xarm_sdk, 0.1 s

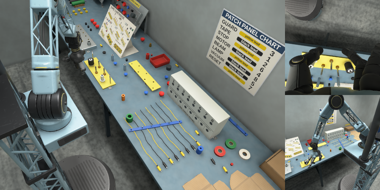R 374 493 120, 0 0 -100, -7 100 0, 59, tips 0 -42 176, 30 124 157, 0 41 178, -30 124 157. Base. Camera 20 -698 1228, 41 51 -76, 82 -57 6
arm.set_servo_cartesian([373.9, 492.9, 119.9, 179.9, 0.0, -176.1])
arm.set_gripper_position(332)
arm.move_thumb(0.0, -42.1, 175.7)
arm.move_index(30.3, 124.4, 157.3)
arm.move_middle(0.0, 40.6, 178.2)
arm.move_ring(-30.3, 124.3, 156.8)
base.move(0.0, 0.0, 0.0)

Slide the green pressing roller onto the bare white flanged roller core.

arm.set_servo_cartesian([386.8, 436.0, 120.7, 179.9, 0.0, -173.1])
arm.set_gripper_position(338)
arm.move_thumb(0.0, -42.5, 175.7)
arm.move_index(30.3, 124.2, 157.9)
arm.move_middle(0.0, 40.5, 178.2)
arm.move_ring(-30.3, 123.9, 157.1)
